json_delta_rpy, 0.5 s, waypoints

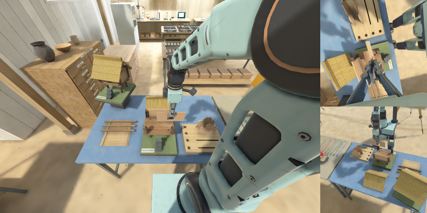R 378 71 266, 0 -1 -100, -100 0 0, 4. Base. Head 0 47. Camera 0 135 721, 69 0 -73, 0 -100 0

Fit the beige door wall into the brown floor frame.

{"arm": {"position": {"x": -14.4, "y": 37.9, "z": 13.3}, "grip": 0.00}, "base": {"forward": 0.0, "left": 0.1, "turn_left": 0.0}}
